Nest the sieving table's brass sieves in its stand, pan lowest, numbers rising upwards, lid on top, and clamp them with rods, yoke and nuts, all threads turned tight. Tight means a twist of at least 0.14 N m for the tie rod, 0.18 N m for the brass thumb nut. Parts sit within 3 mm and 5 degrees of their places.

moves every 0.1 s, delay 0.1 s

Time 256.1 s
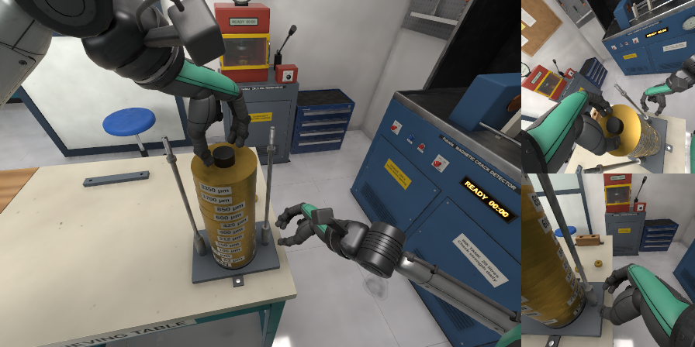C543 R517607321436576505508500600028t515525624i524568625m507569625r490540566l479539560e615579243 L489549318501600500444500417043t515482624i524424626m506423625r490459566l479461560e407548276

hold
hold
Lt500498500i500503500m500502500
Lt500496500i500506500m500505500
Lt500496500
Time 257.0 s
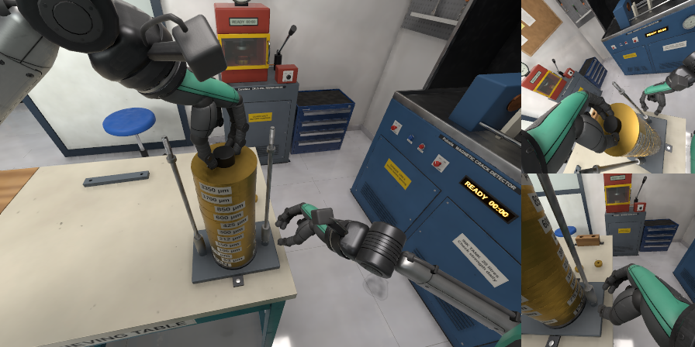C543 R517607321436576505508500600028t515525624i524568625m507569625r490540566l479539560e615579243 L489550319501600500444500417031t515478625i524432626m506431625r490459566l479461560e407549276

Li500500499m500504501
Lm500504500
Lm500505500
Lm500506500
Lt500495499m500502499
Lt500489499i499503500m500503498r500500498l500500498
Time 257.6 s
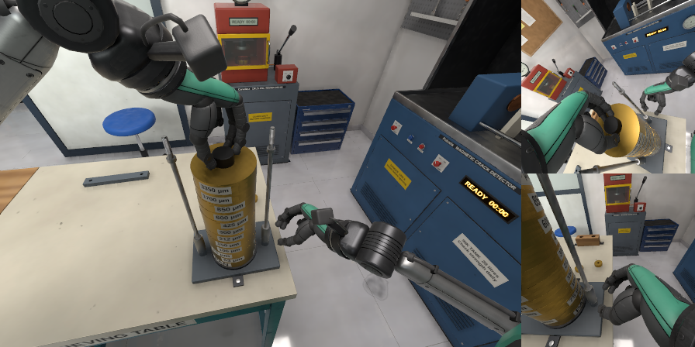C543 R517607321436576505508500600028t515525624i524568625m507569625r490540566l479539560e615579243 L489550319501600500444500417029t515479624i524433625m506437626r490459566l479461560e407549276

Lt500489498r500500497
Li499504500m500505498r500500497l501500497
Lt501489498i499506499m500507497r500500497
Lt501487497i499507498m500508497r500500497l501499498
Lt501486497m500508497r500500497l500500498
Lr500500497l500500498
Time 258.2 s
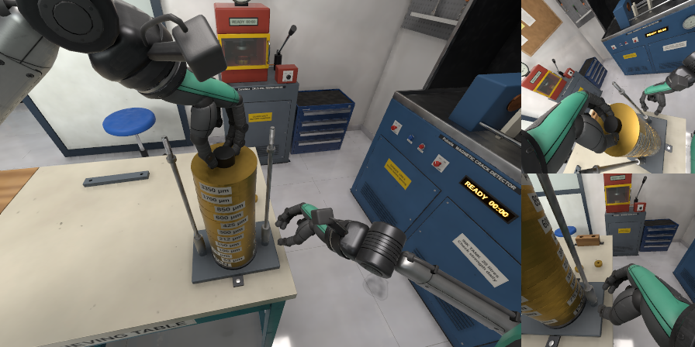C543 R517607321436576505508500600028t515525624i524568625m507569625r490540566l479539560e615579243 L489550319501600500444500417027t515477624i523434625m506437625r490459561l479460556e407549276

Ll500500498
L501500500r500499497l500499498
L502500501
L501499501
L500499500t501485496r500499499l500499498
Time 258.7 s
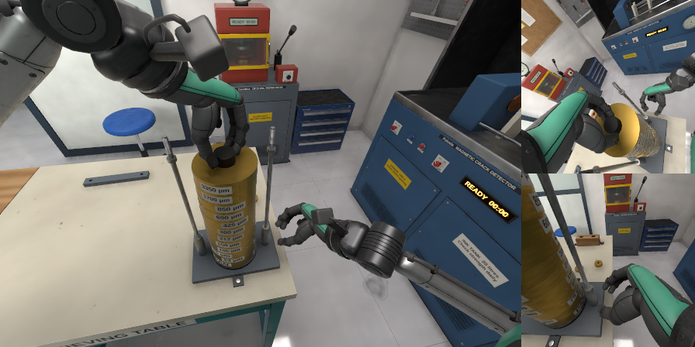C543 R517607321436576505508500600028t515525624i524568625m507569625r490540566l479539560e615579243 L489551319501600500444500417027t515477624i523434625m506437625r490459557l478459553e408549276

L499500500t501486497
L499500499r500499499
hold
hold
hold
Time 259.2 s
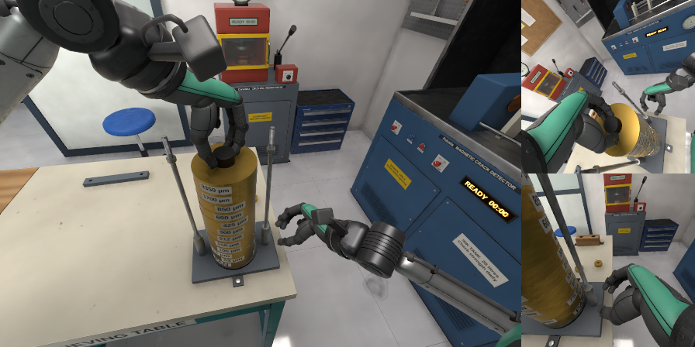C543 R517607321436576505508500600028t515525624i524568625m507569625r490540566l479539560e615579243 L489551319501600500444500417026t515477624i523434625m506437625r490458556l478458551e407549276

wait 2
R500500502501499499500t500494500i500506500m500505500 Lt500493499i500503499m500504499
R500500504501497499500t500492500i500508500m500507500 L499499500t500501500i500501500m500501500
R500500507502493498500 L499494500i500499500m500499500
R500499511503490497500 L500488500t500501500i500498500m500498500
R500499514504487495500 L500479500t500501500i500498500m500497500
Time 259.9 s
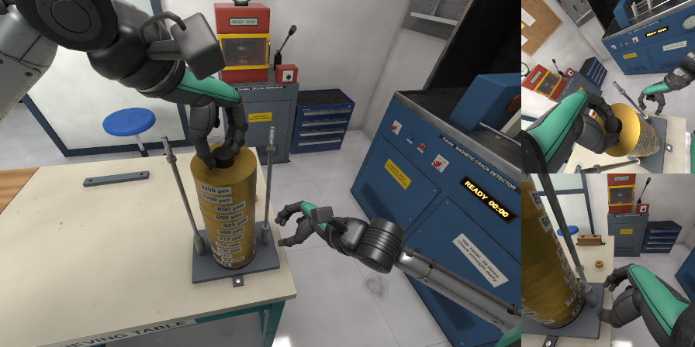C543 R517607322437577503502498600042t514519624i524575625m507575625r490540566l479539560e616577245 L488550319501600500444500417029t515479624i524433625m506436626r490458556l478458551e407548276

R500500516505485494500 L499472500t500499500i499500500m500500499
R500500518506484494500 L495469502t500505500i500494500m500491500r500500503l500501503
R499499518506484494500 L490471506500498500500t500504500i500493500m500490500r500501504
R498499517505484494500 L476484514500496500500t500502500r500503504l501502506
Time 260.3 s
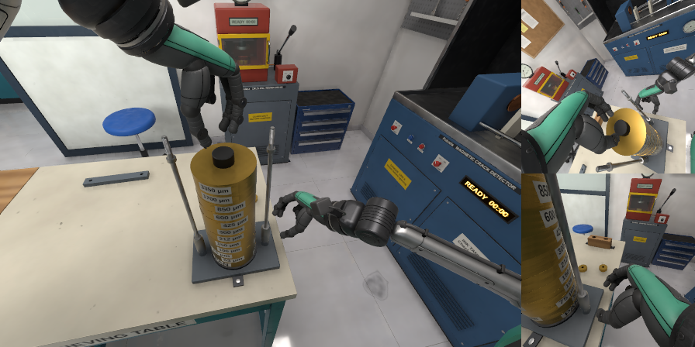C543 R517608328443582496481492598043t514518624i524576625m507576625r490540566l479539560e618572256 L488539319501600500444500417033t515480624i523431625m506433625r490458557l478459551e409542279

R497499517505483494500 L464499521500494500500r500501505l500501504
R496500516506483494500 L458515524500491500500r500501504l500500503
R495499516506483494500 L459525524500489500500r500500504l500500502
R494499515506483494500 L461531523500489500500l501501502
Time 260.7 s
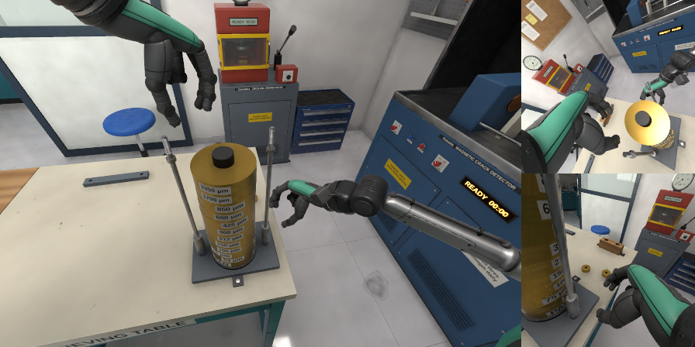C543 R515608335453588490456487589043t514518624i524576625m507576625r490540566l479539560e616569265 L475538327501600500451500413042t515482624i523425625m506425625r490460563l478460557e404542275

R494499515506483494500 L462532523501490500500r500500502l501500501e480513478
R493500514506484494500 L461533523501490500500l501500501
R492500514505484494500 L460533524500490500500l500500501
R491500513505483494500 L461533524500490500500
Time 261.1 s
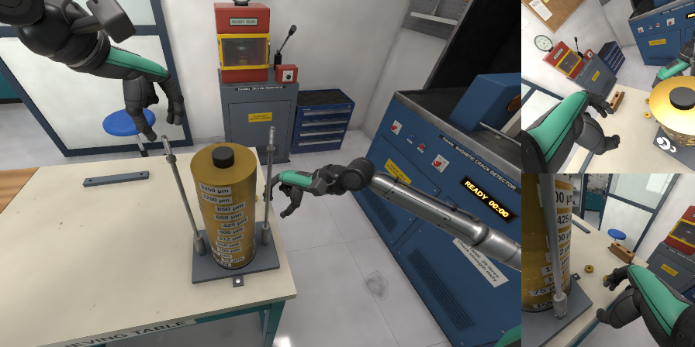C543 R513608341463592487435484574043t514518624i524576625m507576625r490540566l479539560e610571273 L458551336501600500465500406042t515482624i523425625m506425625r490460566l479461559e396548266

R491499513506483494500e482500521 L461532523500490501500
R491500513506483494500 L461532523500490501500
R490500512506483493500 L461532523501491500500
R489500511506483493500 L461533523501491500500
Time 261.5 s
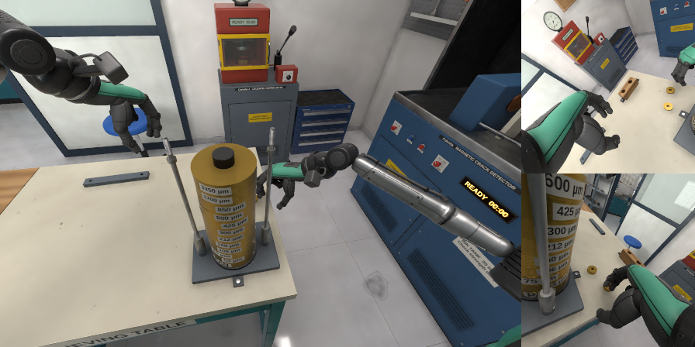C543 R509608347475596488417485554043t514518624i524576625m507576625r490540566l479539560e602572282 L441565346501600499479499402042t515482624i523425625m506425625r490460566l479461560e392553259

R488499511506483494500 L461532523500490500500
R488500511505483494500 L461532523500490500500
R488500511505483494500 L462532523501490500500
R487499510506484494500 L462532524501490500500
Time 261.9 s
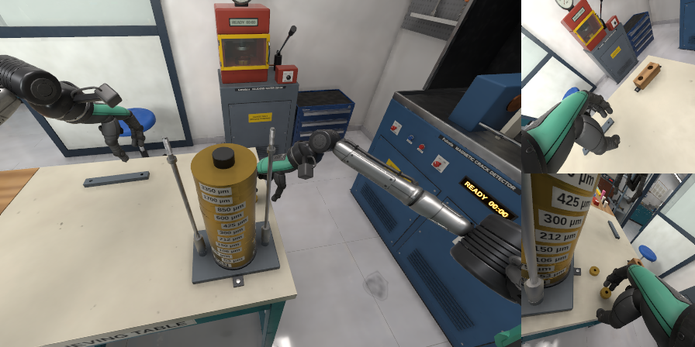C543 R505609352487599491405490530043t514518624i524576625m507576625r490540566l479539560e592572290 L424580356501600499493499400042t515482624i523425625m506425625r490460566l479461560e392557257

R487499509506485494500 L461532524500490500500
R488500508505486495500 L462532523500490501500
R490500507504489496500 L462531523501490501500
R493500504503492497500 L463531524501490500500
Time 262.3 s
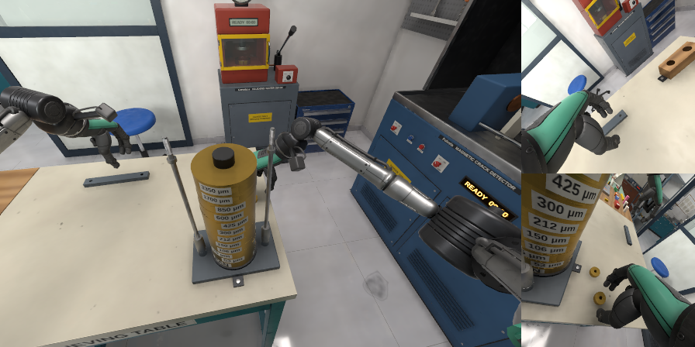C543 R500609356496600497400497507043t514518624i524576625m507576625r490540566l479539560e582570297 L407594366501600499507499400042t515482624i523425625m506425625r490460566l479461560e395559260

R496499502501495498500 L464531523501491500500
L470528519501492501500
L478523515501494501500
R500500500 L488517509
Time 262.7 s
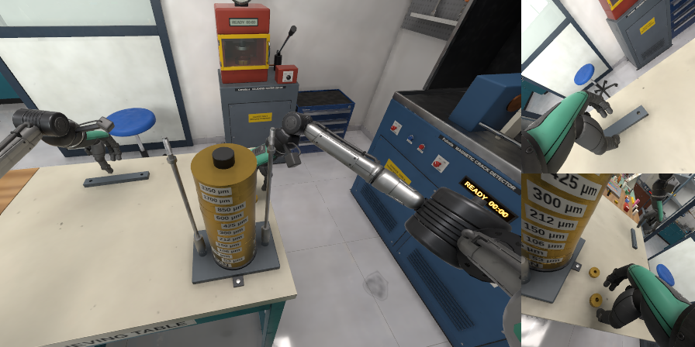C543 R497609357500600499400500499043t514518624i524576625m507576625r490540566l479539560e578569299 L392607374501600499520499402042t515482624i523425625m506425625r490460566l479461560e402560266

R500500500501500500500 L496512504
L501505501501499500500
L501501500
hold
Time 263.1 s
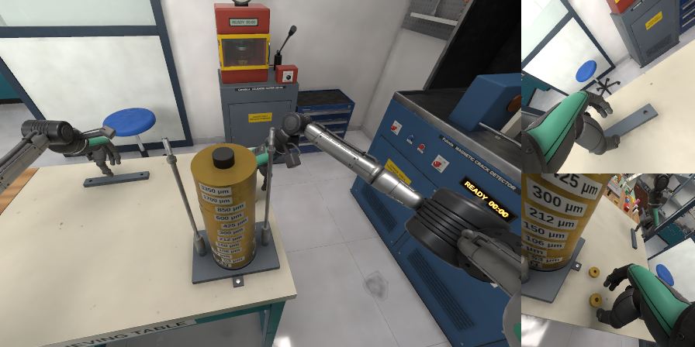C543 R497609357500600500400500499043t514518624i524576625m507576625r490540566l479539560e578569299 L389613377501600500523500403042t515482624i523425625m506425625r490460566l479461560e405560269

hold
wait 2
L499503500
L499507499500501500500
L498513499
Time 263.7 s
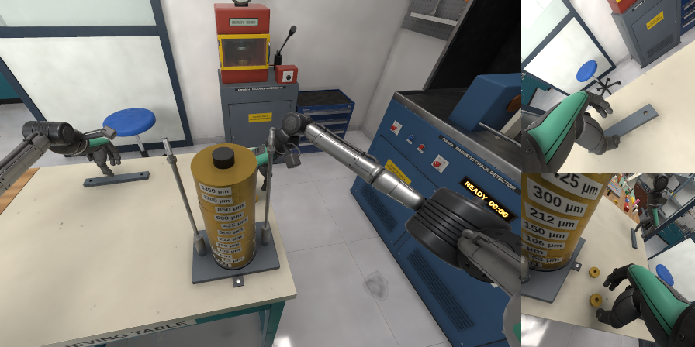C543 R497609357500600500400500499043t514518624i524576625m507576625r490540566l479539560e578569299 L388614377501600500523500403042t515482624i523425625m506425625r490460566l479461560e405561269

L497518499500502500500
L497520499
L499518499t500497500i500502500m500503500
L499513500t500493499i500503500m500504499
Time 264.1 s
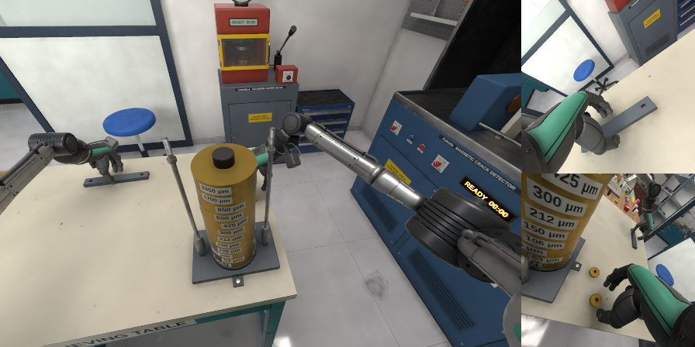C543 R497609357500600500400500499043t514518624i524576625m507576625r490540566l479539560e578569299 L387621376501600500521500402042t515482624i523425625m506425625r490460566l479461560e407562270

L500509500t500498500i500501500m500502500
Lt500493499i500503500m500504499r500500499l500500499
Lt500501500i501500500m500499500r499500500l501500500
hold
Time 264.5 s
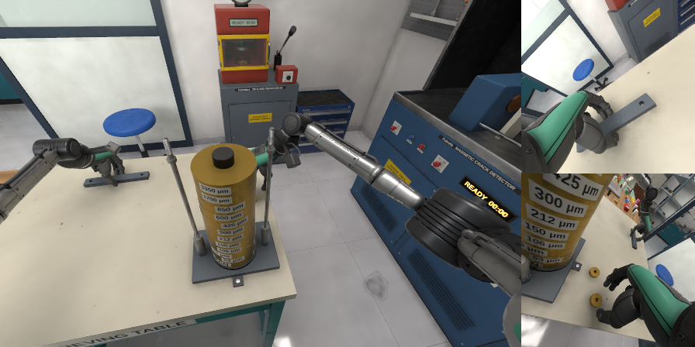C543 R497609357500600500400500499043t514518624i524576625m507576625r490540566l479539560e578569300 L387624376501600500521500402034t515477624i523428625m506429625r490460566l479461559e408563271

Lt500497501i500504500m500504501
Lm500504500
Li500505500m500505500
Lt501494500i500505500m500505500
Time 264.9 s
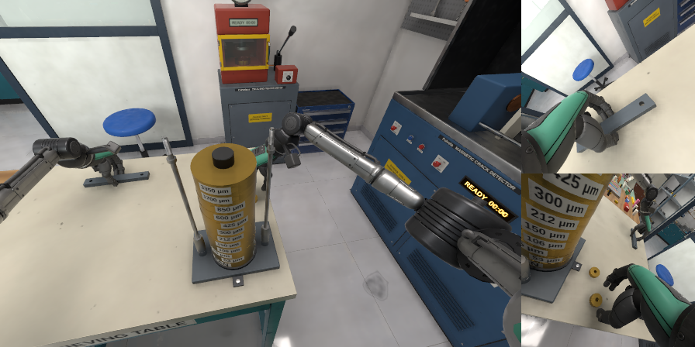C543 R497609357500600500400500499043t514518624i524576625m507576625r490540566l479539560e578569300 L387623377501600500521500402030t514477625i524432625m506432625r490460566l479461560e408563272

L499504500t501493499i500505500
Lt501493499i500505500m500505500
Lt501493498i499502499m500502499
Lt502482495i499507498m500507497r500499498l500500498
Lt503472491i498511496m499511495r500500497l500500497
Lt503470490i498513496m499513495
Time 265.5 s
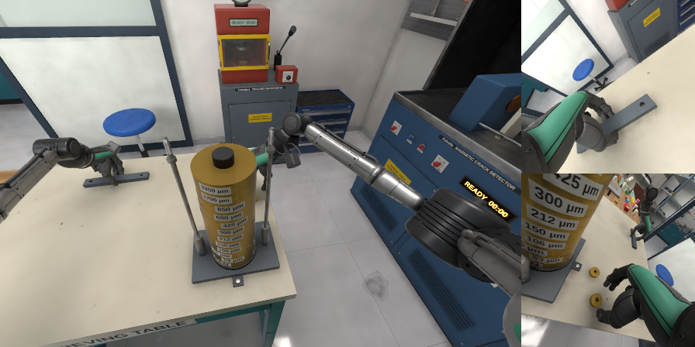C543 R497609357500600500400500499043t514518624i524576625m507576625r490540566l479539560e578569300 L387623377501600500521500402024t515475624i524436625m506436625r490460566l479461559e408563272

Lr500500497l501499497
Li498513496r500500497
Ll501499498
Lr500499497l500500498
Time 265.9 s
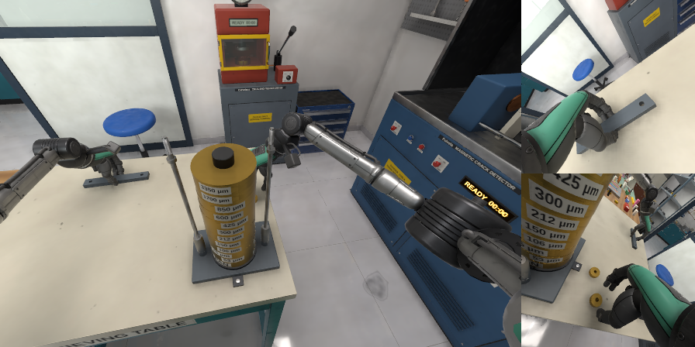C543 R497609357500600500400500499043t514518624i524576625m507576625r490540566l479539560e578569300 L387623377501600500521500402022t515474624i523436625m506436625r490460561l479460555e408563272

hold
L499501500r500499497l500500498
L499496500
L500485500
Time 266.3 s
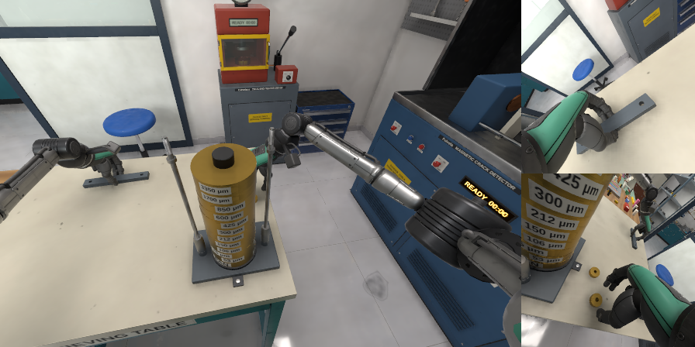C543 R497609357500600500400500499043t514518624i524576625m507576625r490540566l479539560e578569299 L387623376501600500521500402022t515473624i523436625m506436625r490459558l478460553e408563271

L502471499t502471490i499514495m500513494r500499498l500499499e486493493
L510461494e480493488
L522458487
L533460481500501500500
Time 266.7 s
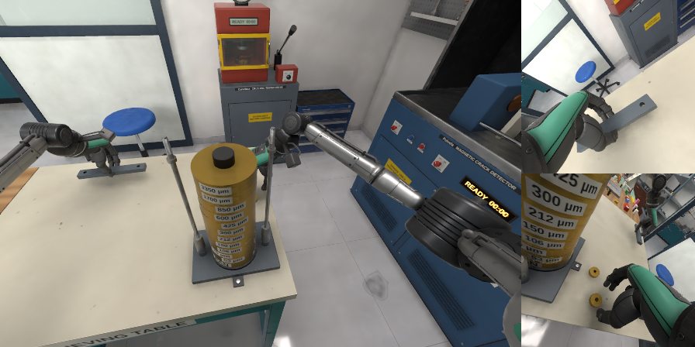C543 R497609357500600500400500499043t514518624i524576625m507576625r490540566l479539560e578569299 L390611375501600500521500402022t514473624i524436625m506436625r490458556l478459551e403561268

L539463478
L541466477
L541466477
L541466477499501499500
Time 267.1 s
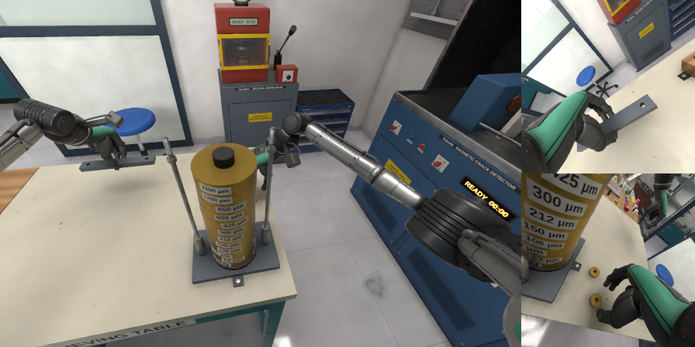C543 R497609357500600500400500499043t514518624i524576625m507576625r490540566l479539560e578569299 L408595365500600501521501402022t514473624i524436625m506436625r490458556l478459551e395560258

L541466477
L542466477
L541466477499500500500e500491505
L541466477499501500500e502490508
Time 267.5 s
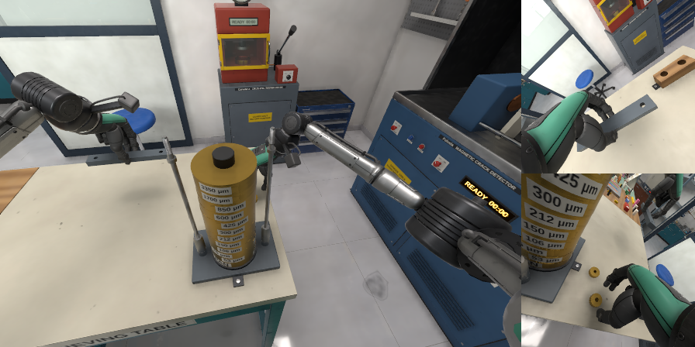C543 R497609357500600500400500499043t514518624i524576625m507576625r490540566l479539560e578569299 L424583357501600501520501402022t514473624i524436625m506436625r490458556l478459551e394559258

L541465477e505491512
L542466477e508492515
L542466478
L542465478
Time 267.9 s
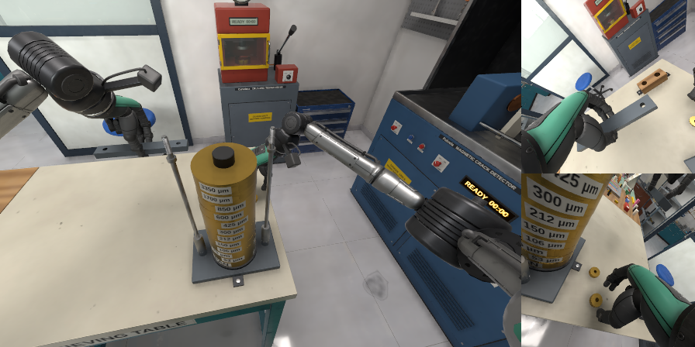C543 R497609357500600500400500499043t514518624i524576625m507576625r490540566l479539560e579569299 L443567346500600501520501402022t514473624i524436625m506436625r490458556l478459551e396554263

L542465477499501500500
L542466477
L541466477e515474521
L541466477t504471490r500499500l500499499e511460518
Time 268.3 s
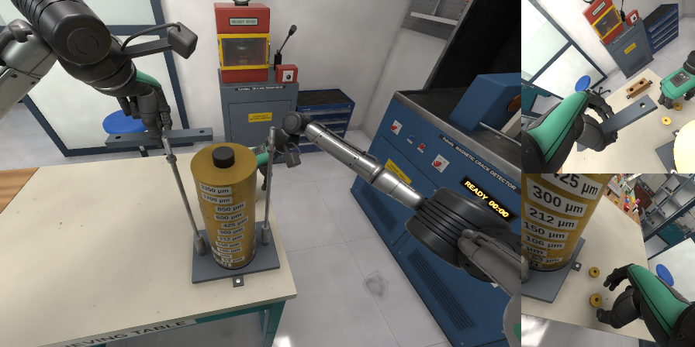C543 R497609357500600500400500499043t514518624i524576625m507576625r490540566l479539560e578569299 L458555338500600501519500402022t514473624i524436625m506436625r490458556l478459551e402551270

L541465477e511452516
L541466476499501500500e515451514
L541467477e517451511
L537470479e518450506
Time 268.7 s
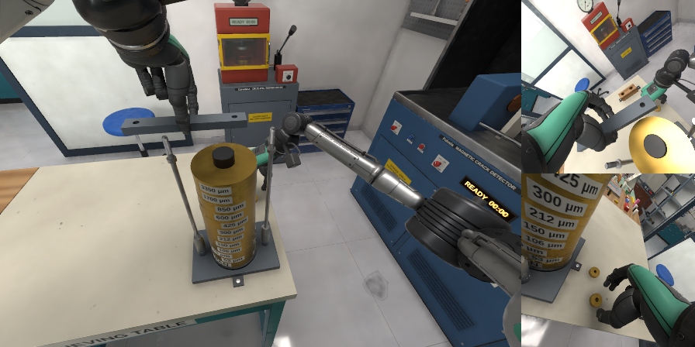C543 R497609357500600500400500499043t514518624i524576625m507576625r490540566l479539560e578569299 L475541328500600500519500402022t514473624i524436625m506436625r490457556l478458550e407533277

L531477480e514457501
L522486483e510470499
L512498487e503484496
L503504493e498494497
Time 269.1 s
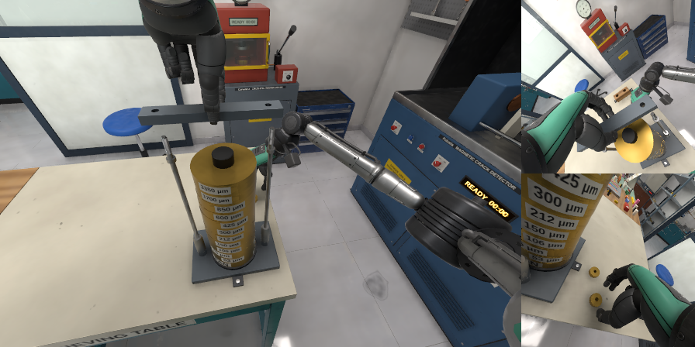C543 R497609357500600500400500499043t514518624i524576625m507576625r490540566l479539560e578569299 L487533321500600500519500402022t514473624i524436625m506436625r490457556l478458550e413515279

hold
hold
hold
hold
hold
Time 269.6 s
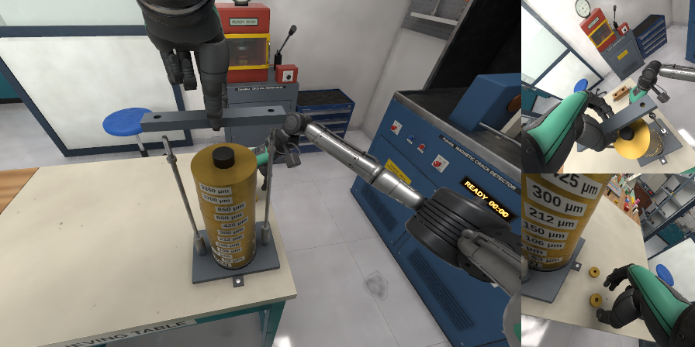C543 R497609357500600500400500499043t514518624i524576625m507576625r490540566l479539560e578569299 L488534320500600500519500402022t514473624i524436625m506436625r490457556l478458550e413513278

L500499499
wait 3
Lt505471490
L501499499
hold
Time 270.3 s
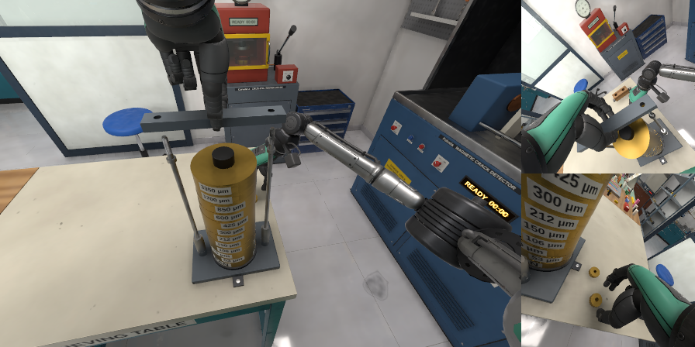C543 R497609357500600500400500499043t514518624i524576625m507576625r490540566l479539560e578569299 L488534320500600500519500402022t515473624i524436625m506436625r490457556l478458550e413514278

hold
hold
L501499499e499498499
L501500498500500499500e499494497
L502502497500499499500e497493496
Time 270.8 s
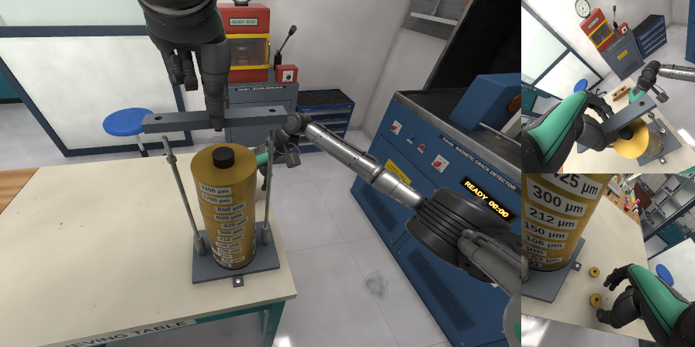C543 R497609357500600500400500499043t514518624i524576625m507576625r490540566l479539560e578569299 L488534319501600500519500402022t515473624i524436625m506436625r490457556l478458550e413512278

L502504497e499494497
L501504498e498495497
L501503499e499494497
L500501500e499492496
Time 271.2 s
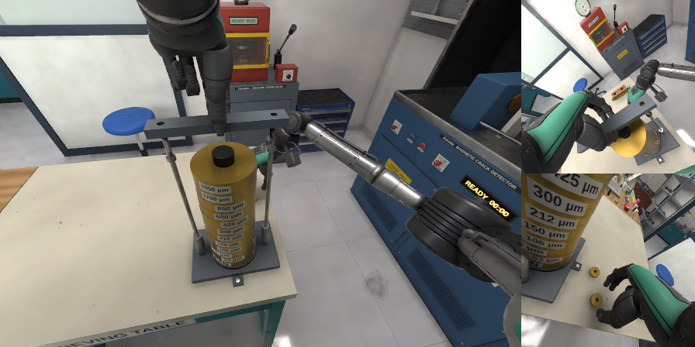C543 R497608357500600500400500499043t514518624i524576625m507576625r490540566l479539560e578569299 L489536319501600500520500402022t515473624i524436625m506436625r490457556l478458550e412510276

L499502500e499493496
L499501500
L499500499
L500501498
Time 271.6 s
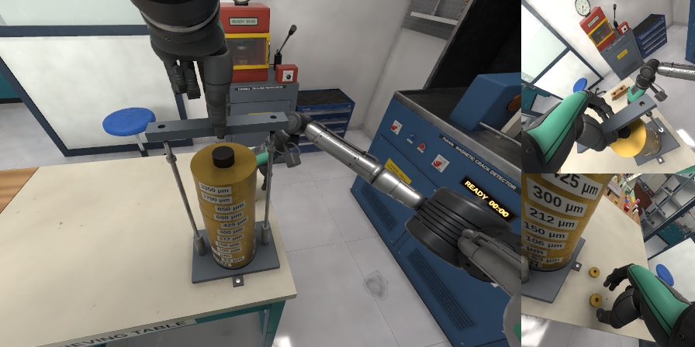C543 R497609357500600500400500499043t514518624i524576625m507576625r490540566l479539560e578569299 L488537319501600500520500402022t515473624i524436625m506436625r490457556l478458550e411508275

L501500498
L502500498
L503500500
L502500501
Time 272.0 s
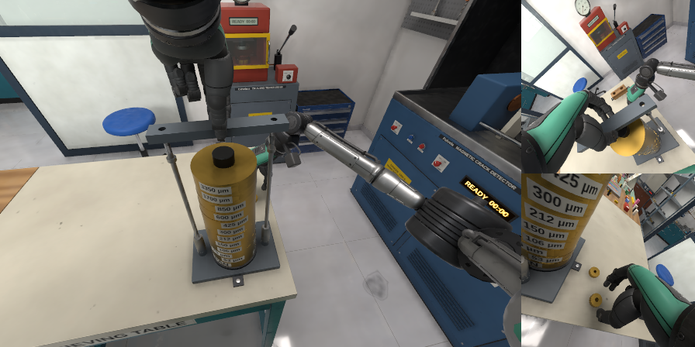C543 R497609357500600500400500499043t514518624i524576625m507576625r490540566l479539560e579569299 L489537318501600500520500402022t515473624i524436625m506436625r490457556l478458550e412508275

L501501502
L500501502
L499501502
L500503500
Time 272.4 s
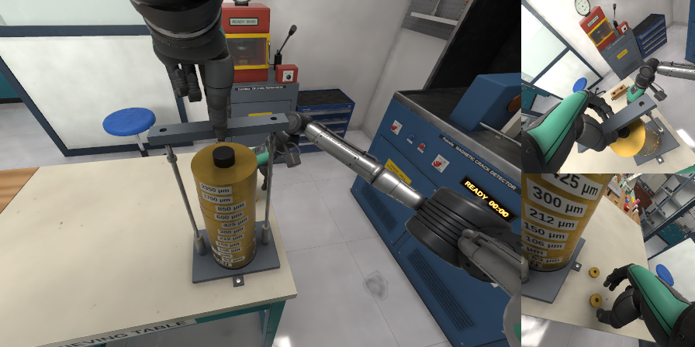C543 R497608357500600500400500499043t514518624i524576625m507576625r490540566l479539560e579569299 L489538319501600500520500402022t515473624i524436625m506436625r490457556l478458550e412508276

L501504499
L501503499
hold
hold
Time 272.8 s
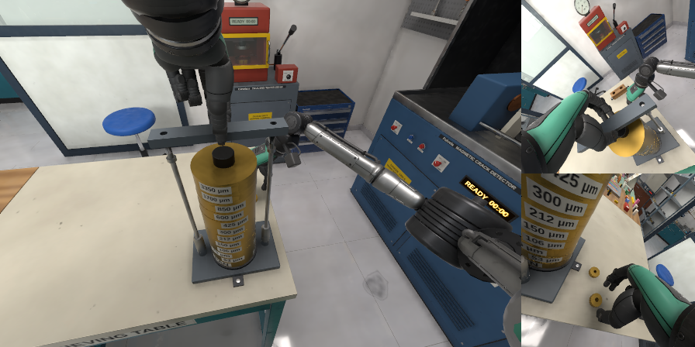C543 R497609357500600500400500499043t514518624i524576625m507576625r490540566l479539560e579569299 L489539318501600500520500402022t515473624i524436625m506436625r490457556l478458550e411509275

L501499500t503471490
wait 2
L500503500
L499508499
L499510499
